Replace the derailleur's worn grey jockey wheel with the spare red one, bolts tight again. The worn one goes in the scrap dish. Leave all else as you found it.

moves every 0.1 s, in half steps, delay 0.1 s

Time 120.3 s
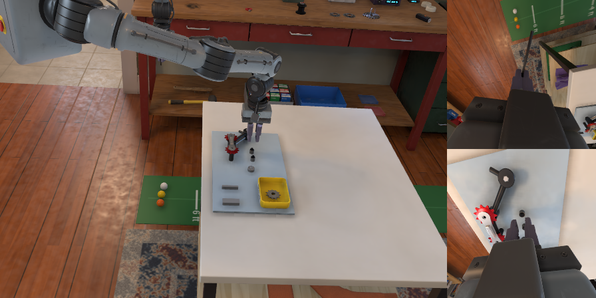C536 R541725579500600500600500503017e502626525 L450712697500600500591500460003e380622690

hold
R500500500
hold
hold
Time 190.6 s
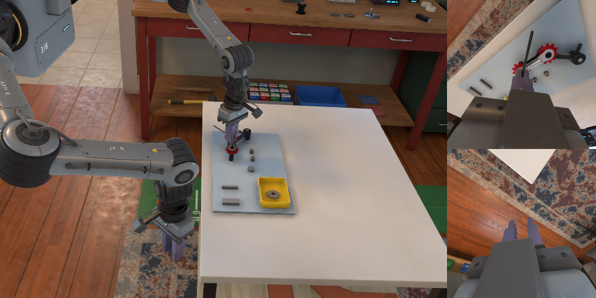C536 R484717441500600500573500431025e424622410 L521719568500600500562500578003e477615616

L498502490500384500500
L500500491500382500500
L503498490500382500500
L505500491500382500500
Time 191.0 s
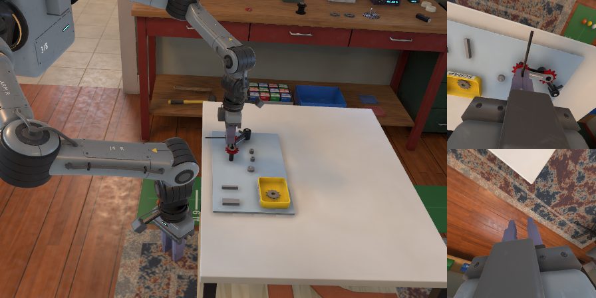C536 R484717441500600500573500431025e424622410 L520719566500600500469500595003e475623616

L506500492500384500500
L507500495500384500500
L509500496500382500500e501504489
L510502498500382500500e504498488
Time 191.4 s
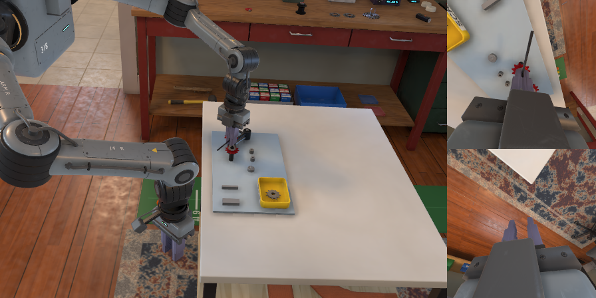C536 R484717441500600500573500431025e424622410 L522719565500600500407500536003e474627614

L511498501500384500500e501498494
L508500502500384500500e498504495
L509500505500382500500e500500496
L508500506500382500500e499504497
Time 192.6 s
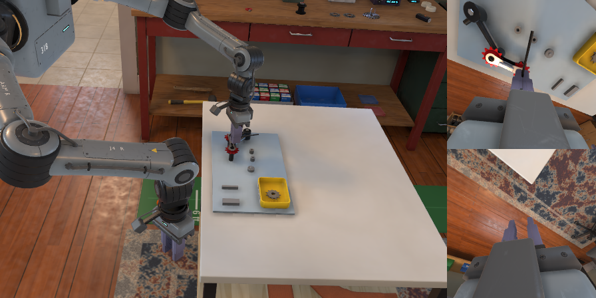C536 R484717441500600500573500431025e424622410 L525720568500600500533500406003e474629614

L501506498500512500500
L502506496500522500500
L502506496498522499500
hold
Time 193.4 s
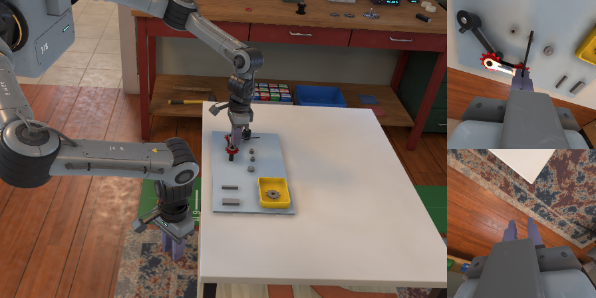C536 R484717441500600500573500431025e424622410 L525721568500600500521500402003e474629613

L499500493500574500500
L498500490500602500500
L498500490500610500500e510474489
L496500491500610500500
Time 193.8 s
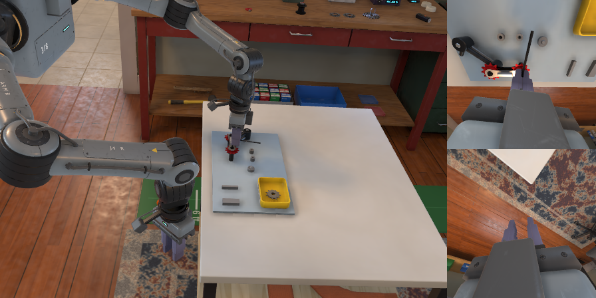C536 R484717441500600500573500431025e424622410 L525721566500600500465500406003e475625612

L493500492500610500500
L492500494500610500500
L491500495500610500500
L490500497500610500500
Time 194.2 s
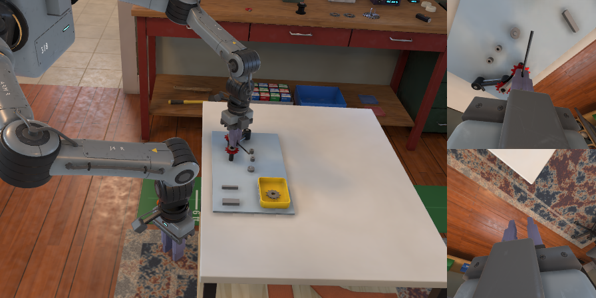C536 R484717441500600500573500431025e424622410 L524721565500600500411500454003e476622611

L492500498499610502500e507470495
L491500500499610502500
L492500503500610500500
L492500503501610498500
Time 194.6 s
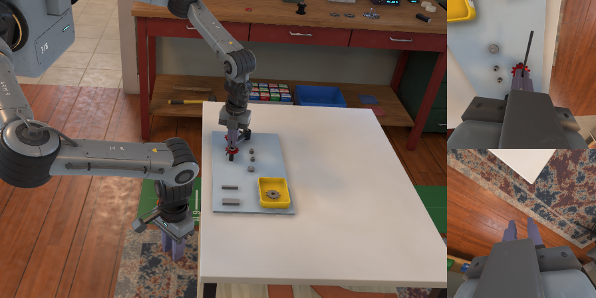C536 R484717441500600500573500431025e424622410 L522721565499600500410500544003e477615611

L493500505500612500500
L495500506500612500500e505468494
L496500507500610500500e505466491
L499500506500590500500e503480495
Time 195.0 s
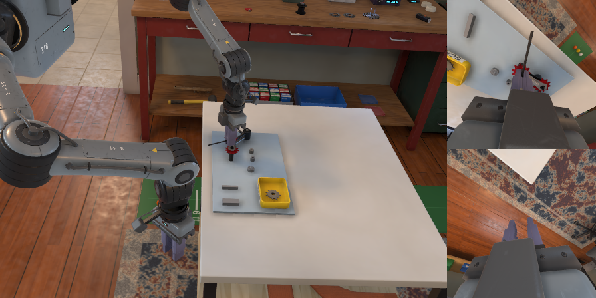C536 R484717441500600500573500431025e424622410 L521721566500600500474500596003e478608610

L500500504500560500500e502498501
L499500502500542500500
L499500502500538500500
L499500502500538500500e500496500
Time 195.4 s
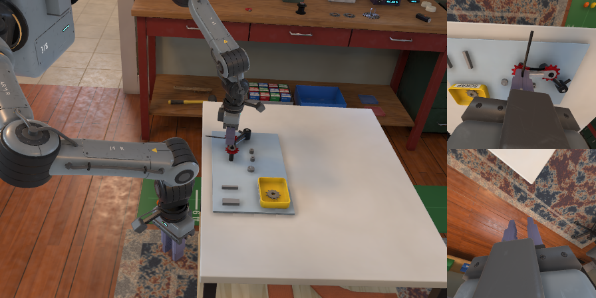C536 R484717441500600500573500431025e424622410 L520721568500600500518500598003e478607610

L501500503500538500500e500506504
L501500503500536500500
L501500503500536500500
L502500501500538500500e499502502
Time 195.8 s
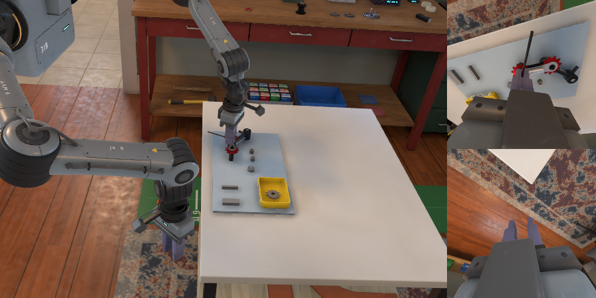C536 R484717441500600500573500431025e424622410 L521721568500600500542500591003e478607611

L502500501500538500500
L502500501500536500500
L502500501500538500500e501508503
L502500501500538500500
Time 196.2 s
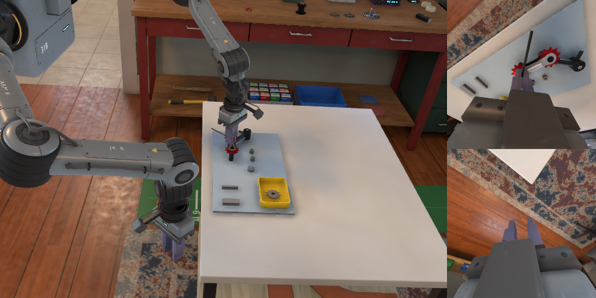C536 R484717441500600500573500431025e424622410 L521721569500600501568500574003e478608611

L502500501500538500500
L502500501500540500500
L502500501500540500500e497504505
L500500500500496500500e501498498
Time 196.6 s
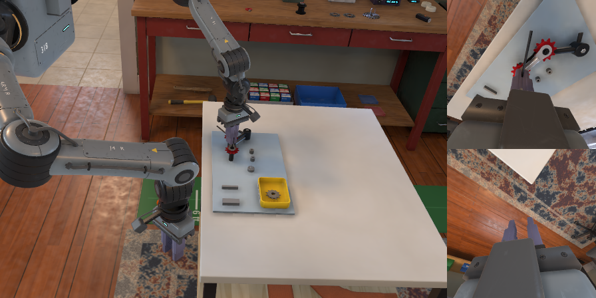C536 R484717441500600500573500431025e424622410 L522721569500600501584499555003e478607610

Le503496495
hold
hold
hold
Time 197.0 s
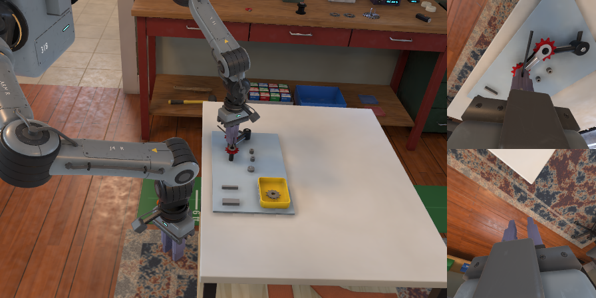C536 R484717441500600500573500431025e424622410 L522721569500600501583499556003e478607610

L498498499498490499500
L498496499497482501500
L498490499
L500486500500494500500
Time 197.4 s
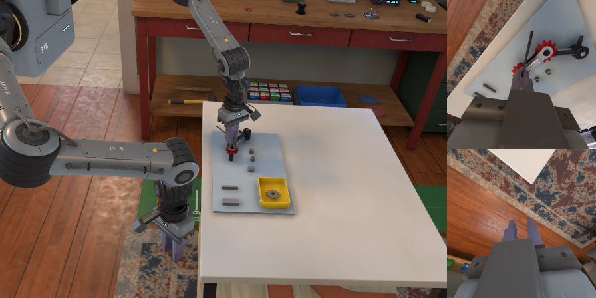C536 R484717441500600500573500431025e424622410 L521720569500600500578500563003e478607612

L498488499500484500500
R501500503 L496492498500468500500
R504498513504502500500 L496492495500442500500
R509494531510504498500 L493488492500418500500
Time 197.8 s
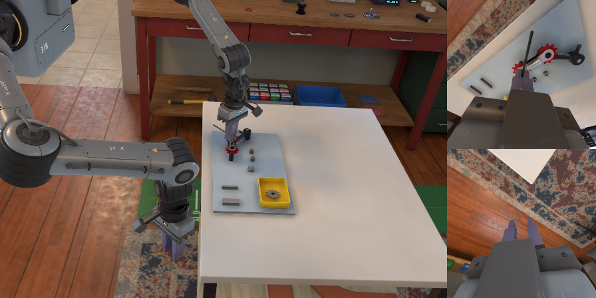C536 R484717441500600500573500431025e424622410 L521718569500600500565500576003e478607613

R516490557519506498500 L490486493500406500500
R523488583525508499500 L490486493500402500500
R527484597530508499500 L490486493500398500500
R530482600530510498500 L490486493500396500500e498514508
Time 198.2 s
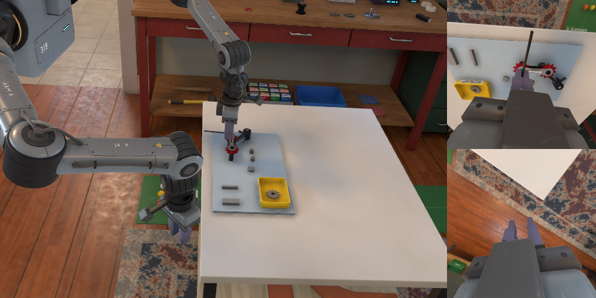C536 R489714459502598518569512428025e427624413 L519714567501600500490500599003e477611617

R529480602533510497500 L489490490500396500500e497514505
R530480605533510497500 L489492490500396500500e499518502
R530480603533510497500 L489496490499396502500
R529480602533510497500e512520520 L488498492499396502500
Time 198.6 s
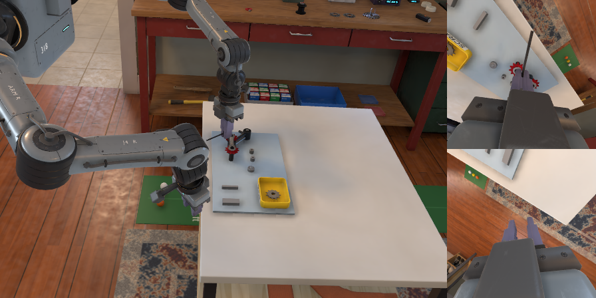C536 R496710481506591541563528428025e430629417 L516713564500600500422500563003e476615619

R530480600532512498500 L490498493500396500500
R531478601533512497500 L491498491498396499500e498508504
R531480601533510497500 L490498488488400501500e495504522
R530478600533510497500 L491496487478404500500
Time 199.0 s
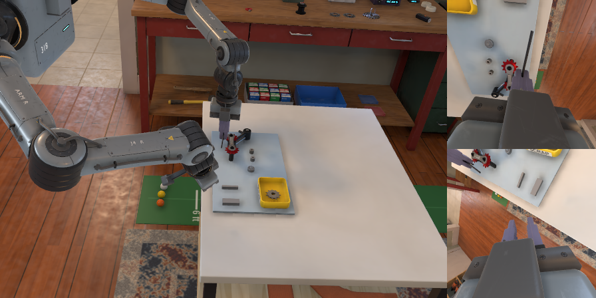C536 R503705503512578561558545432025e433635423 L514712562501600497400501490003e475618621

R531476601533510497500 L493498483462408496500
R530478603533510497500 L495496479448412492500
R530478600532512498500 L498494481443418489500
R529478598530512498500e509536545 L502492483441420488500
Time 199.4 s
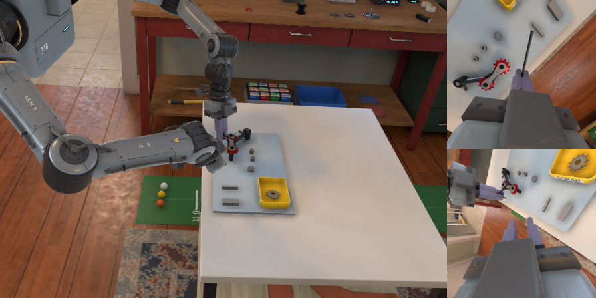C536 R510700526519561577554560440025e435644432 L513711558517593468427490432003e464627641

R530478591530510498500e509534547 L502490483442422486500
R528478586529510497500e507534548 L500490487445428485500
R519486564521508497500 L502492492458444490500
R512490538513504497500 L502494496472464493500
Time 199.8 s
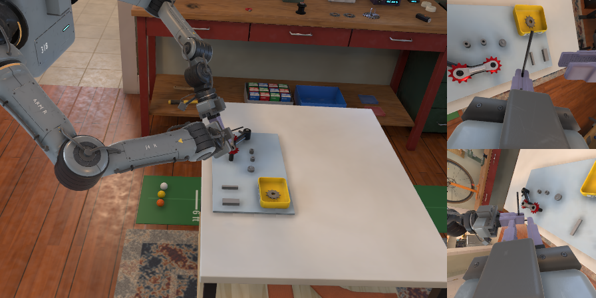C536 R515696543525545586551569449025e437649440 L513710556543577453464466413003e452635654

R509494513505502498500 L503496495487482495500
hold
hold
hold
R501504507
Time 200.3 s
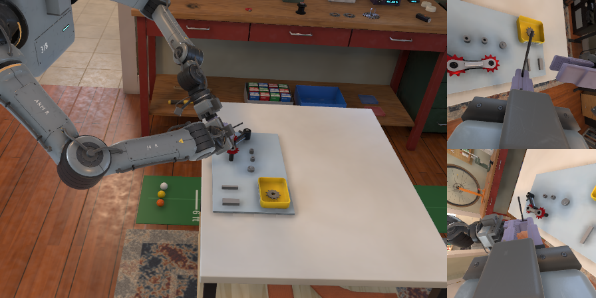C536 R516695546526541587551571451025e437651443 L514709555551571452474459412003e447638656

R505508516
R508514529
R512518538
R514520543
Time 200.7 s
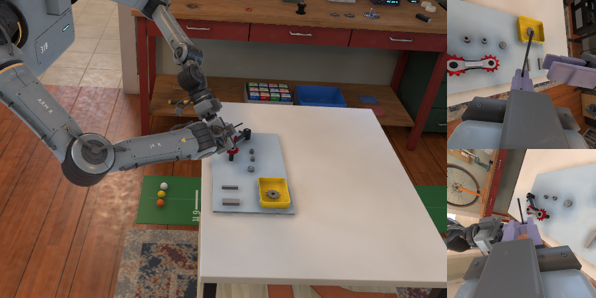C536 R517697550526541587551571451025e438652446 L514709555551571452474460412003e447638656

R512518542
R508514533
R505510521
hold
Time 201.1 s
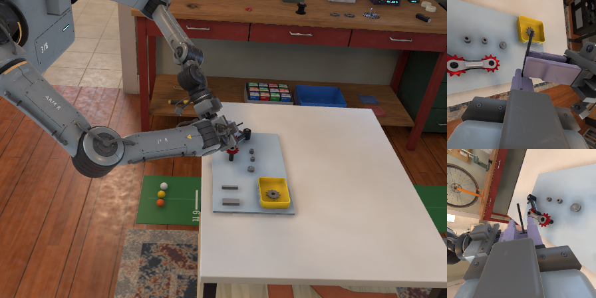C536 R520701559526541587551571451025e441653455 L514709555551571452474460412003e447638656

R502502501
hold
hold
R500498500500500500475
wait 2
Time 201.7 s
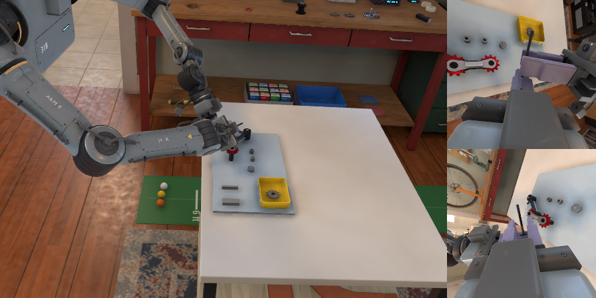C536 R520701559526541587551571451025e442653456 L514709555551571452474460412003e447638656

hold
hold
hold
hold
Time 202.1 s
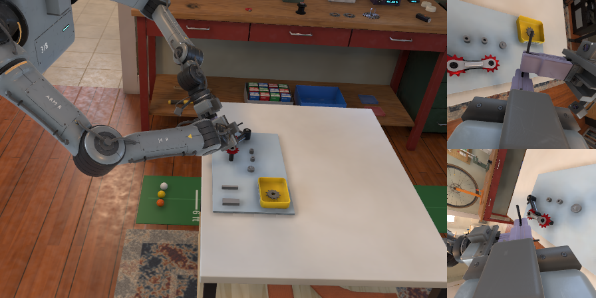C536 R520701559526541587551571451003e442653456 L514709555551571452474460412003e447638656

hold
L500500500500500500522
hold
hold
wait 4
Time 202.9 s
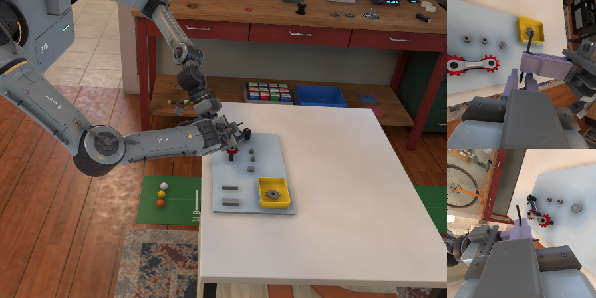C536 R520701559526541587551571451003e442653456 L514709555551571452474460412025e447638656

hold
L495496504
R503502499 L490486511
R504508493498498499500 L480474521
R505516487495494497500 L469460534501502503500
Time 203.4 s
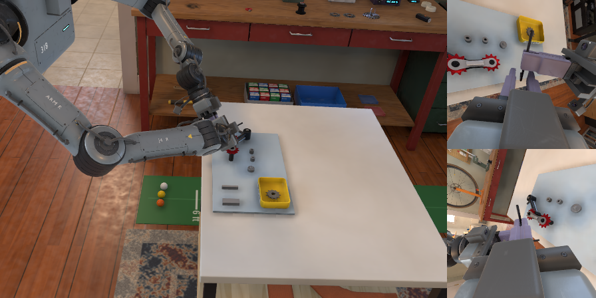C536 R520701559526541587551571451003e442653456 L513708556551571452474460412025e446637658

R504526475481482493500 L465458552509502509500
R498532463463466488500 L465464568519506516500
R498532452452454484500 L469478583527508523500
R492536444444448483500 L472490594534510531500
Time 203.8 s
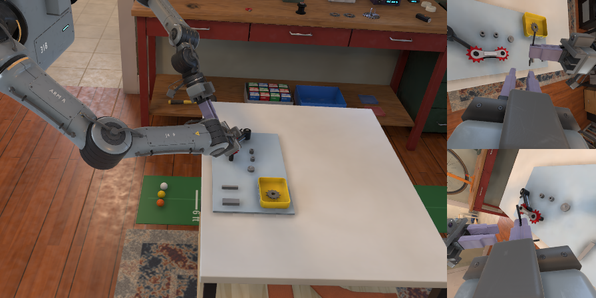C536 R520707552514556582565557450003e451642460 L504699569543579457474466410025e442626667

R490536441439446483500 L471496602540512536500
R490534436438446482500 L472494607542512537500
R492532436438446480500 L474494604540510536500e532464485
R492534436438444480500 L474494595537510532500e537456481
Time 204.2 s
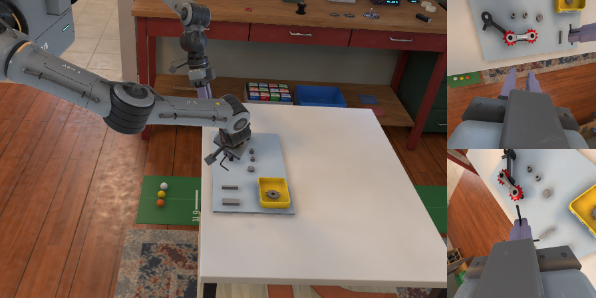C536 R518715539497586551589526463003e459626473 L498697592519596480472486405025e447619666

R494532436440446481500 L479494577531508527500e531460482
R497532440444450483500 L486496554521506520500e522468487
R499538450454460485500 L492498529514504512500e517478489
R499546470471474492500 L496498512e511488492
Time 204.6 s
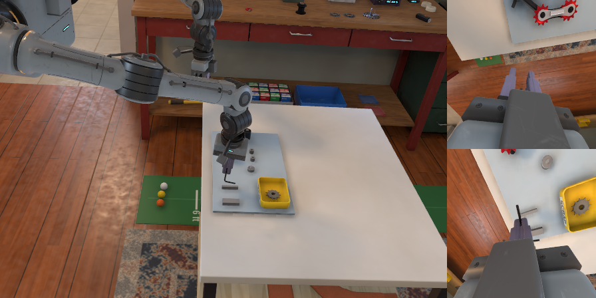C536 R518721527497599515599505491003e461621484 L495696605502600497469498405025e451613664

R498546486484488496500
R497536496495496497500
R499520502
R500508500
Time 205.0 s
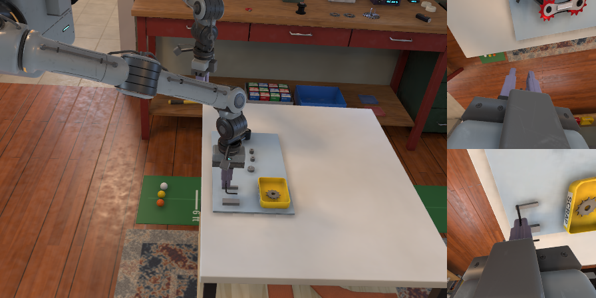C536 R518730523500600500600500503003e458626494 L494696607500600501468501405025e452611663

hold
hold
hold
R501508498
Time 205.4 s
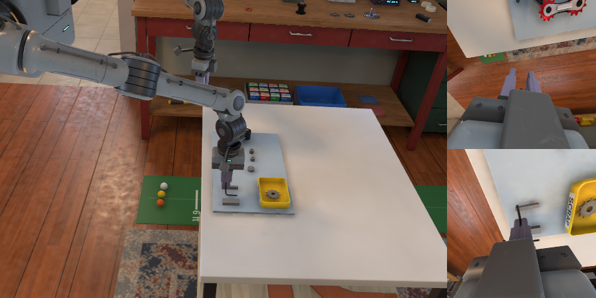C536 R518731523500600500600500503003e458626494 L494696607500600501468501405025e452611663

R503516499
R501522503
R499526502e485524533 L499500502
R500522500e485520526
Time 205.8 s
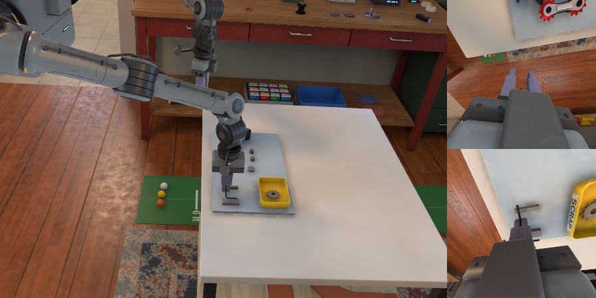C536 R518735523500600500600500503003e456629498 L494696607500600501468501405025e452611663

R500516500e488516519
Re495510511
hold
hold
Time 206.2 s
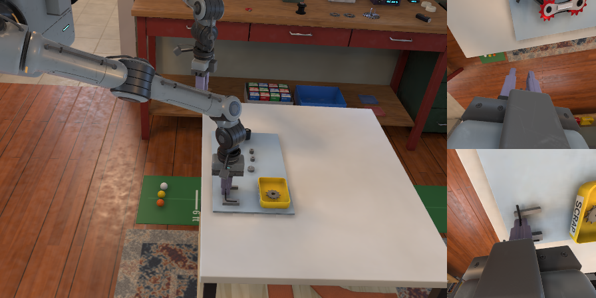C536 R518737523500600500600500503003e454633502 L494696607500600501468501405025e452611663

L500500500
R500502500500500500527
hold
hold
hold
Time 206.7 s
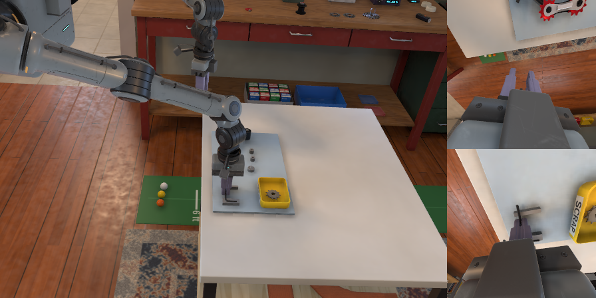C536 R518737523500600500600500503003e454633503 L494696607500600501468501405025e452611663

hold
hold
hold
hold
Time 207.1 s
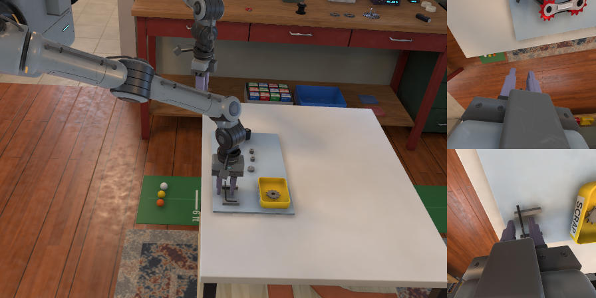C536 R518737523500600500600500503030e454633503 L494696607500600501468501405025e452611663

R501498498
R499492497
R498482499
R500466500
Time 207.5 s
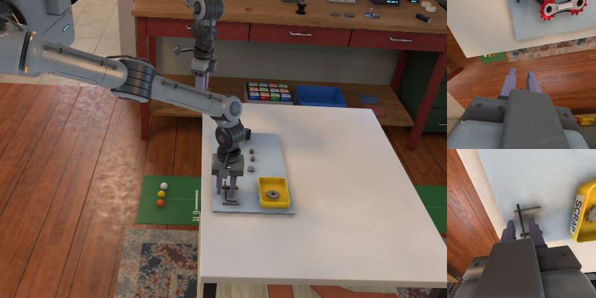C536 R518736523500600500600500503030e455631500 L494696607500600500468501405025e452611663

R499452497
R486442484499500502500
R473438470
R463434459500500500500
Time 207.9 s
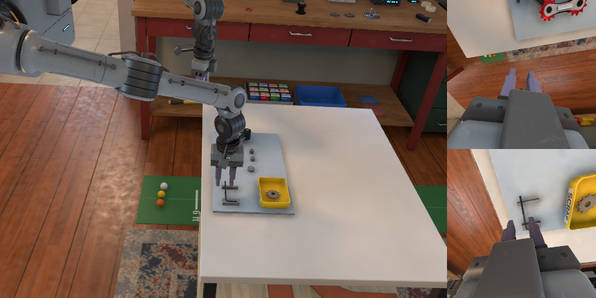C536 R515724520500600499600500503030e461620482 L494696607500600500468501405025e452611663

R456436455
R456442455
R460448459
R471462469
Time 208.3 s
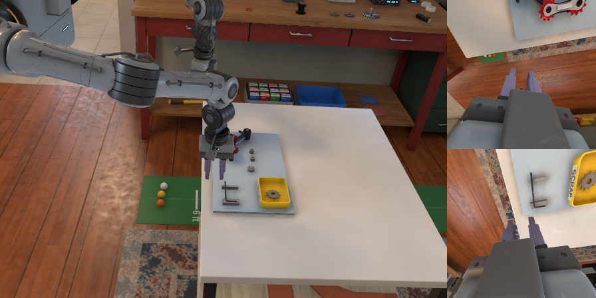C536 R506710510501600500600499503030e461611461 L494696607500600500468500405025e452611663

R480478481
R490490493
hold
hold
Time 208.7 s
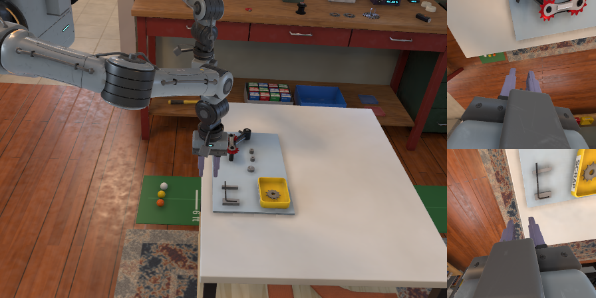C536 R503707508500600500600500503030e460609456 L494696607500600500468501405025e452611663

hold
hold
hold
hold
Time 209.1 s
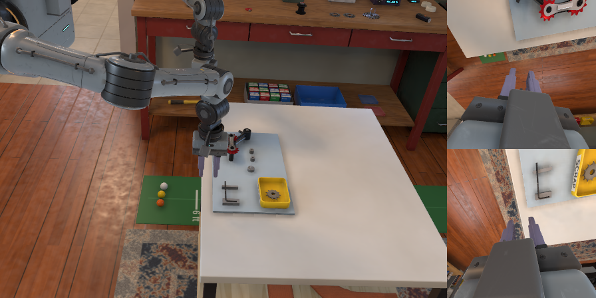C536 R503707508500600500600500503030e460609457 L494696607500600501468501405025e452611663

hold
hold
hold
hold
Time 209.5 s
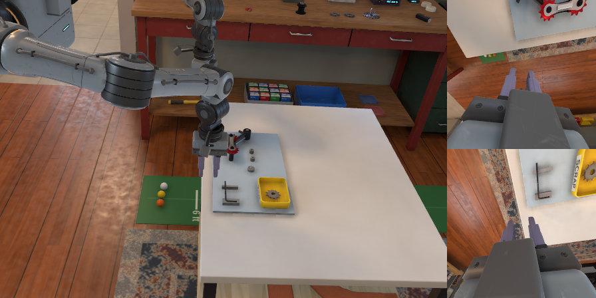C536 R503707508500600500600500503030e460609457 L494696607500600501468501405025e452611663

done
